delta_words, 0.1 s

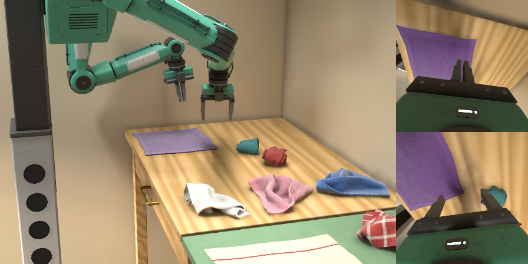R 70 586 2072, -2 99 13, 99 1 10, 90. L -63 558 2238, 14 99 4, 95 -15 27, 7. Base. Camera 846, 0 30 95, 100 0 0

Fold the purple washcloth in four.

R left 3 up 1 away 3 tipaway 0 L left 3 away 2 open 1 B500499500
